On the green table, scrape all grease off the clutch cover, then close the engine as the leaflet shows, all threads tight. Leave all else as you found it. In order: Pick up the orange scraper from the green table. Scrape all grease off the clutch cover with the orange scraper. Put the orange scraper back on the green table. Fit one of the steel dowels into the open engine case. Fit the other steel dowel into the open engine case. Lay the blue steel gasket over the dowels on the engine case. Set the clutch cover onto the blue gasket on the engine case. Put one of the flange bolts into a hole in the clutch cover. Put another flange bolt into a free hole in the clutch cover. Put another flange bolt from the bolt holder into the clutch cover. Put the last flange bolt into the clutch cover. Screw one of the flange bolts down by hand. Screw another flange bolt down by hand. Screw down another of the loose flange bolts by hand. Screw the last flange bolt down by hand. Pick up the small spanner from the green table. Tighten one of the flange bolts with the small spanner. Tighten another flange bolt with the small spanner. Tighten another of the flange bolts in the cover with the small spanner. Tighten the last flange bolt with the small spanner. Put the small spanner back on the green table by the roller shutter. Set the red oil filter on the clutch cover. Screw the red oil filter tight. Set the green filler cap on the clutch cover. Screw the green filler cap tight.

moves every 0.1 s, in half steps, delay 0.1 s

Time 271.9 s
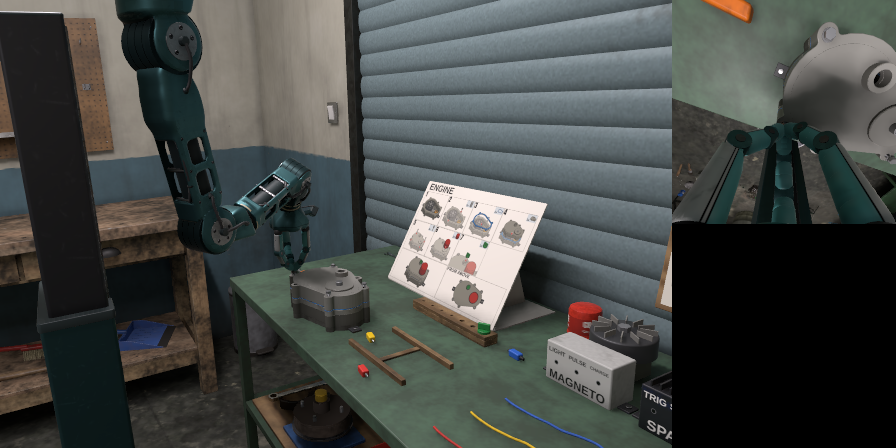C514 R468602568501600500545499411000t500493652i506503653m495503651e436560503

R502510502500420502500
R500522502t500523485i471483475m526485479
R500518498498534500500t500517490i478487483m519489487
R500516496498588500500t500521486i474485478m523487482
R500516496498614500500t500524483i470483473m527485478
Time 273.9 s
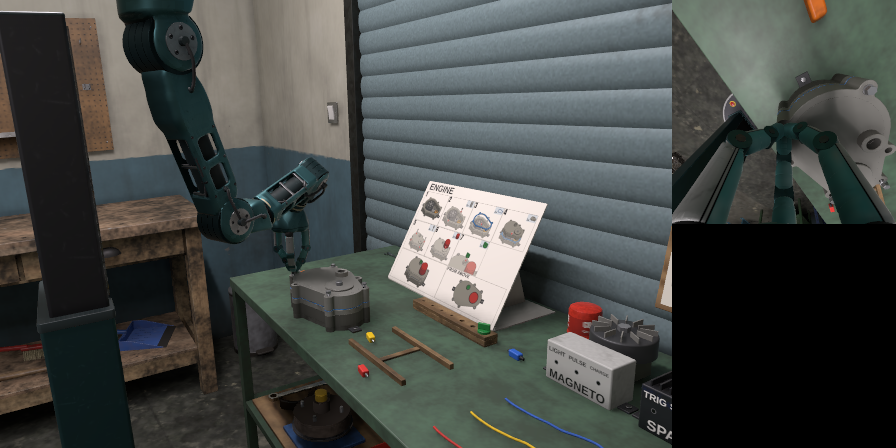C514 R469603569500600500587500450000t500493652i506503653m495503650e442558510

R498516496498614500500t500521486i473484477m523487482
R498516496498622500500i473484478m523487483
R498516498498620500500t500518490i477487483m519489488
R496516498498618500500t500514493i482490488m514492492
R496508498500588500500t500509495i487493492m509495496
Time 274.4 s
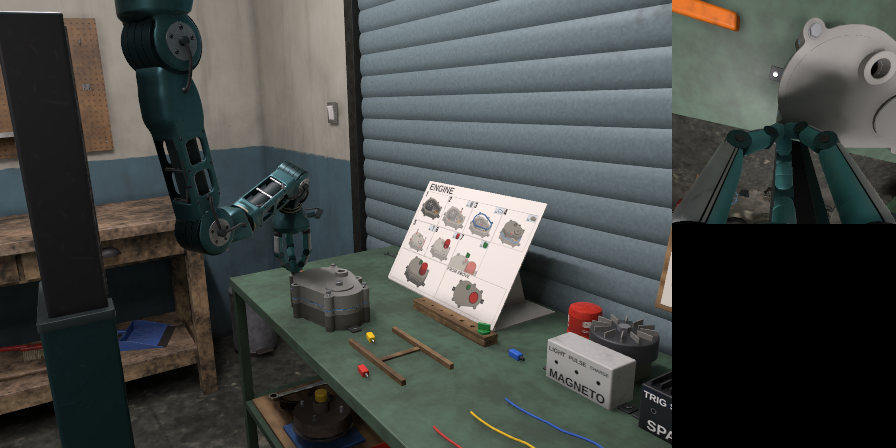C514 R469603569500600499512499401000t500493652i506503653m496503650e433561500

R496494500502542500500t500507497i491495495m506497499
R498490500500480500500
R500494500500424500500t500508496i490494494m508496496
R500498500500392500500t500509495i488493493m509495495
R502498500502382500500t500510495i487493492m510494494
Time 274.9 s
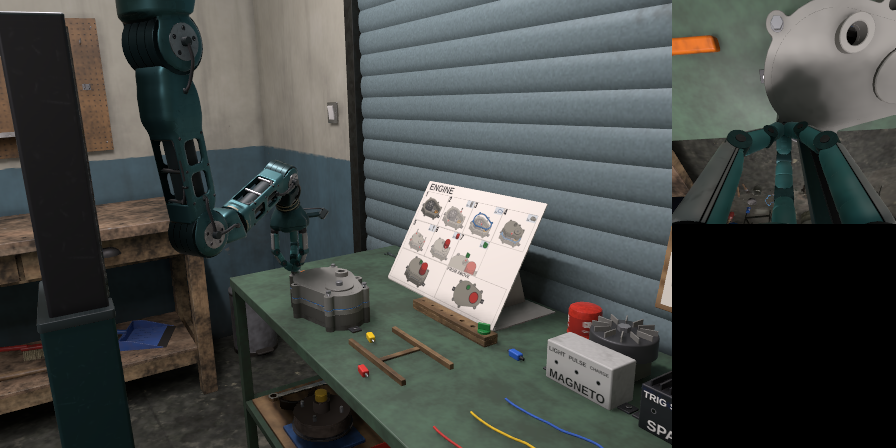C514 R468602568500600499499499400000t500492653i507504654m494503652e432561499

R502498502502380502500t500511494i486492491m511494493
R502500502500380502500t500512494i485491491m512493493
R502508502500410500500t500512493i484491489m513493492
R500520502500460500500t500509495i488493492m509495494
R500520500498522500500t500504497i494497496m503498498
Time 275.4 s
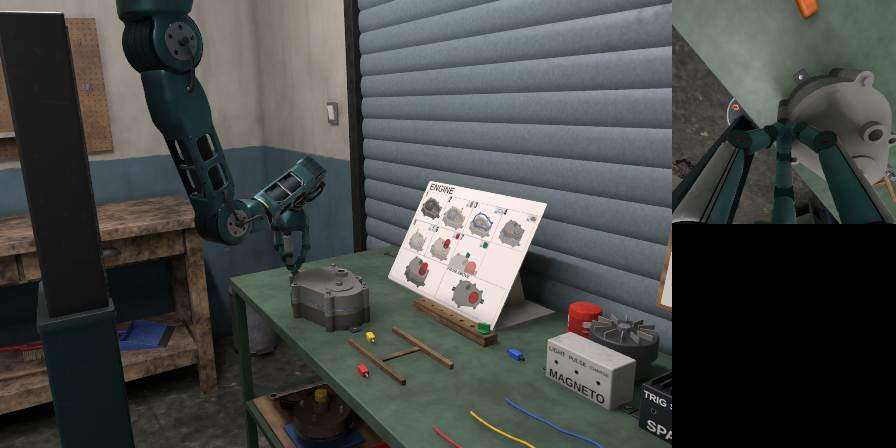C514 R468603569500600500585500447000t500493653i506504654m495503652e442558509

R500518498498578500500t500509495i488493492m509495495
R500516498498610500500t500515492i481489487m515491491
R498516500498622502500t500511495i486492492m510494496
R498516500498622500500t500507497i490494495m506497499
R498516498500618500500
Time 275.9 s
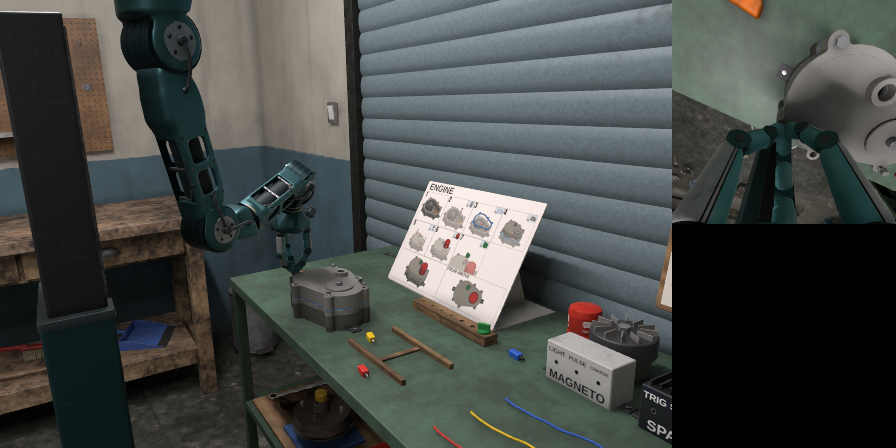C514 R469603569500600499535499406000t500493653i506504653m495503650e435561502

R498516500502592500500
R498516502502546498500
R498516502500514498500
hold
hold
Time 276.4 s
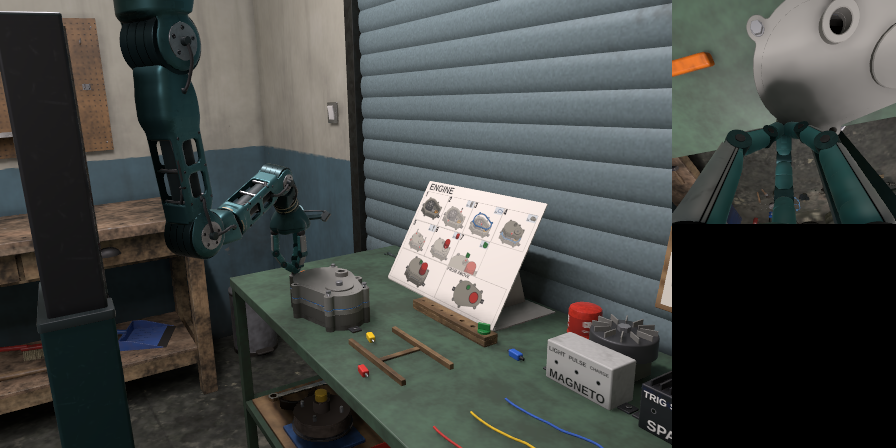C514 R469603568501600500473501404000t500492653i507504654m495503650e430561497

R498504502
R498492502498494502500
R498492500498452502500
R500494500500406500500t500509496i489494494m508495496
R502498500502386500500i488493493m509495495
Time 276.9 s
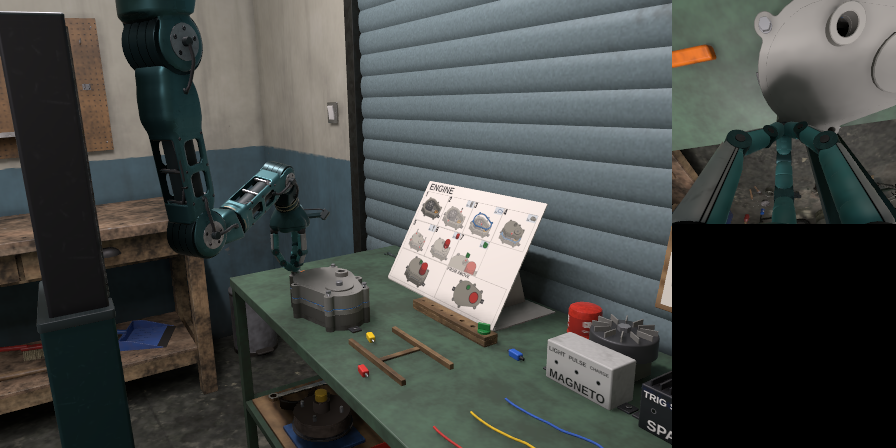C514 R468602569499600499487499401000t500492653i507504654m495503652e431561498

R502498500502382500500t500510495i487492492m510494494
R502498502500380502500t500511494i486492491m511493493
R502502504500388502500t500512494i485491490m512493493
R502514502500430502500t500513493i484490489m513492492
R500522500498482500500t500507497i491495495m506497497
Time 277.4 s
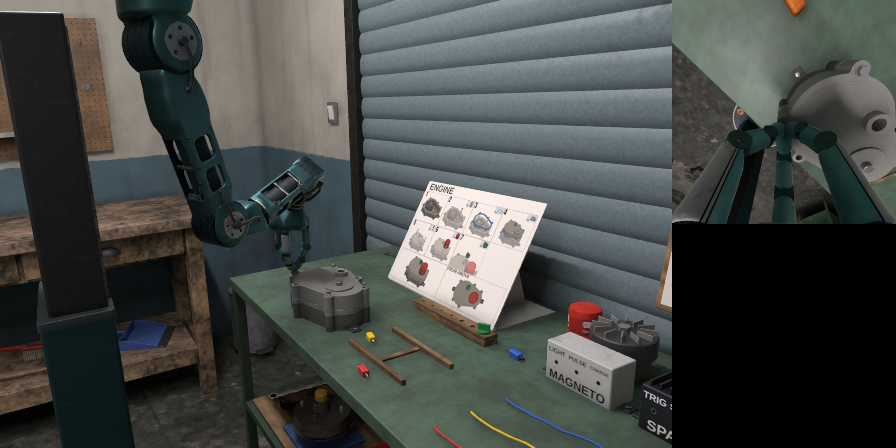C514 R468602569500600500581500441000t500492653i506504654m495503652e441559509

R500518498498544500500t500504497i494496496m503498498
R500518498498594500500t500513493i483490489m513492492
R500518498498618500500t500514492i482490488m514492492
R500516498498622500500t500510495i487493492m509495496
R498516498500620500500t500510495i486492492m510494496
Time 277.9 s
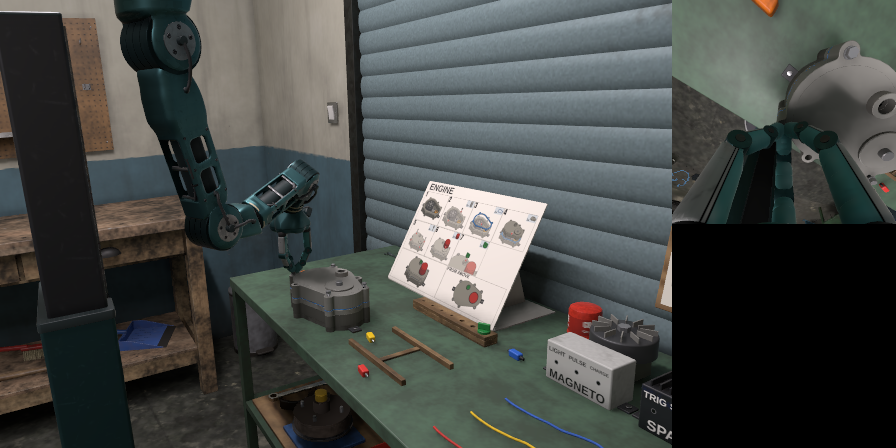C514 R469603569500600499537499407000t500493653i506504653m495503650e435561501

R498516498500614500500t500511494i485491491m511494494
R498504498500574500500t500512494i484491490m512493494
R498494500500524500500t500513493i483490489m513492493
R498492502500462500500t500514492i482490488m514492491
R500494502500412498500t500515492i481489487m516491490
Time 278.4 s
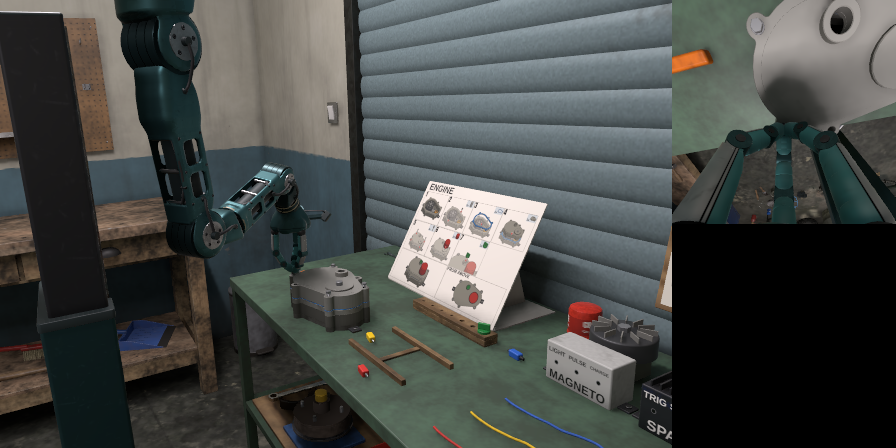C514 R468603568499600499475499403000t500493653i506504653m495503651e431561497

R502496500502388500500
R502498500502382502500t500516491i480488486m517490489
R502498502502380502500i479488485m518490488
R502502502500384500500t500517490i478487484m519489487
R502512502500424500500t500518489i477487483m520489486
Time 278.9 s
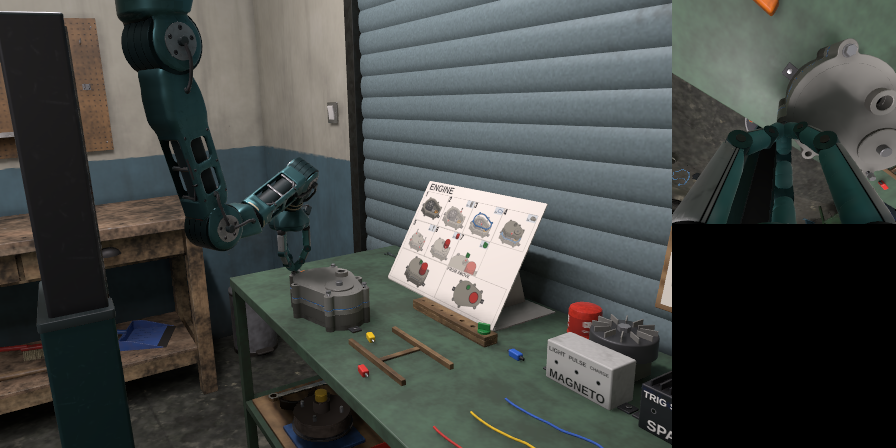C514 R468602568500600500573500432000t500493653i506504653m495503651e441559508

R500522502500476502500t500516490i479488484m518490487
R500518498498540500500t500509494i487493491m510494494
R500518498498592500500t500515491i480488486m517490489
R498516498498618500500t500521487i474485479m522487483
R498516498498622500500i473484479m523487483
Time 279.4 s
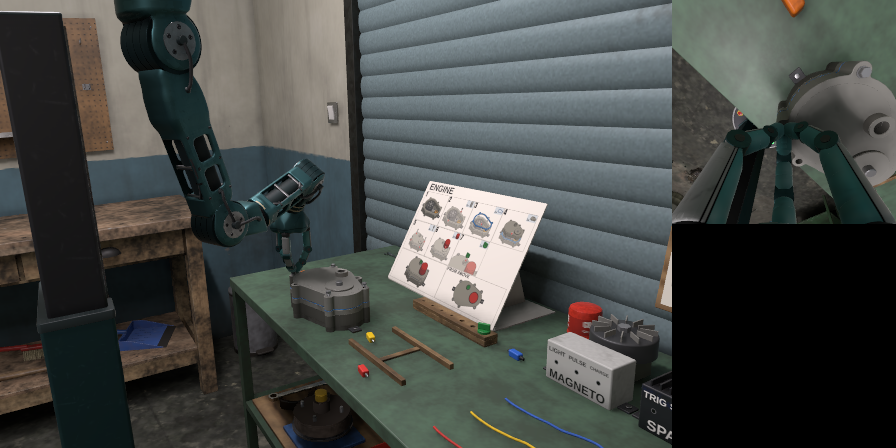C514 R469603569500600500567500426000t500492652i506504653m495503650e439559506

R498516498498620500500t500523486i472484477m524486482
R496514498500614500500i471483477m525485481
R496504500502578500500t500524485i470483475m526485480
R496494500t500524484i469482474m527485479
R498492502500470500500t500525484m528484478
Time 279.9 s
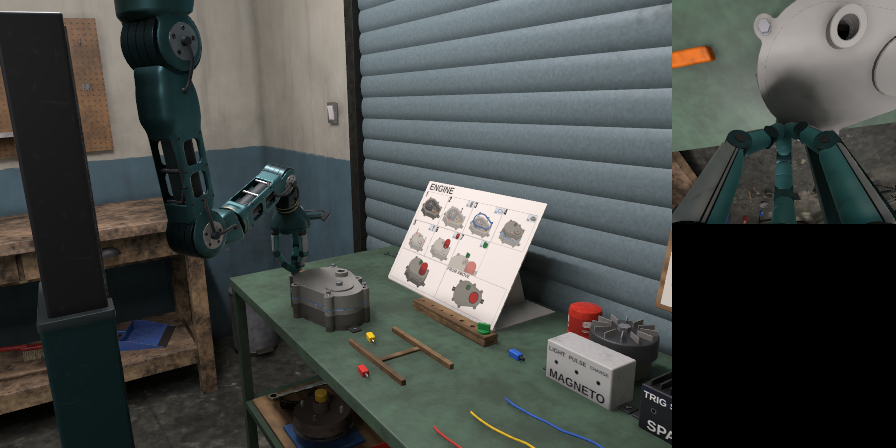C514 R469603568500600500476500403000t500493652i506503653m495503651e431561497

R500494502500414500500m528484477
R500496500500388500500t500522486i472484477m525486481
R502498500500382500500t500523485i471483476m526485479
R502498502500380502500t500524484i470483474
R502500502500382502500i469482474m527484478
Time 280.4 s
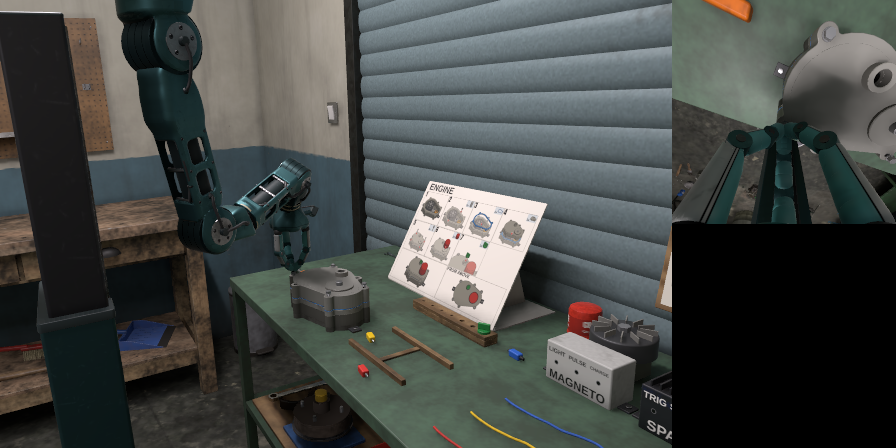C514 R468602568501600499545499411000t500493653i506503653m495503651e436560503

R502510502500420502500t500525483i469482473m528484477
R500522500t500523485i471483475m526485479
R500520498500534500500t500517489i478487483m519489486
R500518496498588500500t500519488i476486481m521488485
R500516496496614500500t500520487i475485480m522487484
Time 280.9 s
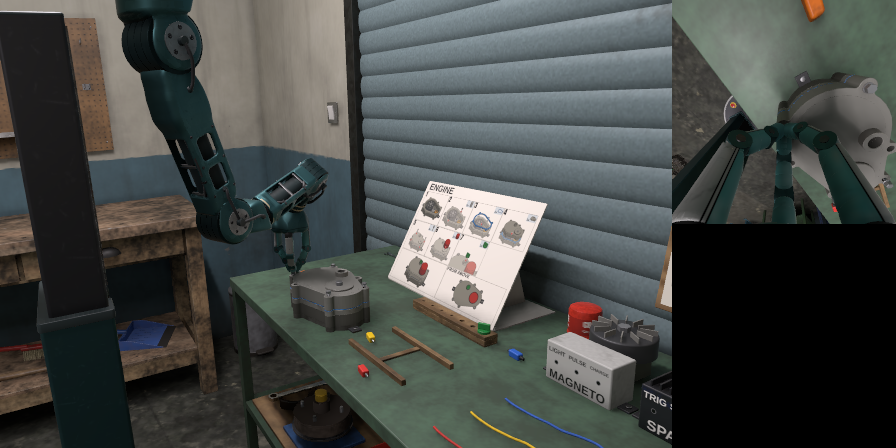C514 R469603569500600501581500442000t500493653i506503653m496503650e441559509

R498516498498622500500t500521487i474485479m523487483
R498516496498620500500t500522486i473484478m524486482
R496516496500616500500t500523486i472484477m525486481
R496506498500584500500t500523485i471483476m526485480
R496494500t500524484i470483474m526485479
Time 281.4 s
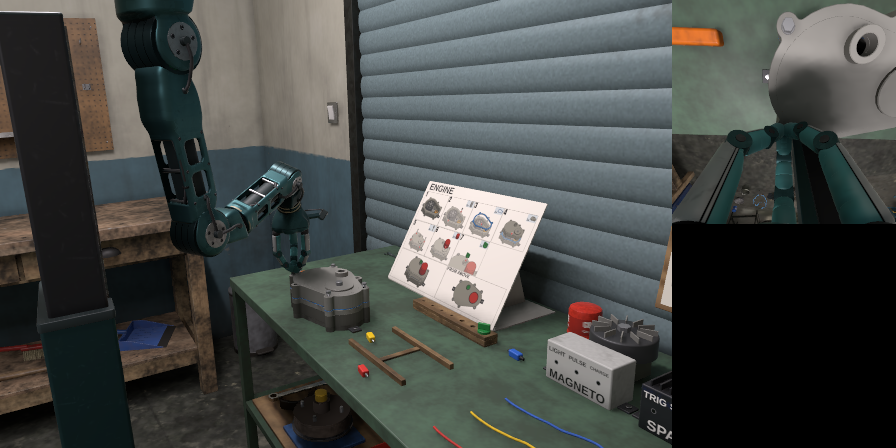C514 R469603569500600499489499401000t500493653i506503653m496503650e431561498

R496492500500474500500t500525483i469482473m528484477
R498494500500420500500
R500496500502390500500t500523485i471483476m526485480
R502498502502382502500t500524485i470483475m527485479
R504500502500380502500t500525483i469482473m527484477
